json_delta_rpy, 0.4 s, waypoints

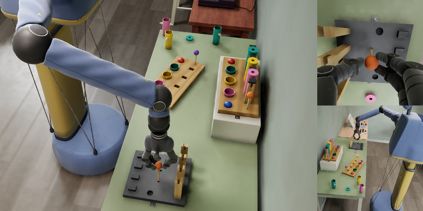R 699 -672 142, 1 0 -100, -99 -10 -1, 19, tips 0 -21 176, 15 20 177, -15 20 178. Base. Camera 946 -1529 1353, -20 68 -70, 96 29 1

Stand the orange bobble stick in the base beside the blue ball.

{"arm": {"position": {"x": -13.9, "y": 0.5, "z": 35.0}, "rotation": {"roll": 0.0, "pitch": 0.1, "yaw": 0.0}, "grip": 0.03, "thumb": {"thumb_x": 0.0, "thumb_y": 18.0, "thumb_z": -7.6}, "index": {"index_x": 0.0, "index_y": -14.6, "index_z": -5.0}, "middle": {"middle_x": 0.0, "middle_y": -14.8, "middle_z": -5.6}}}
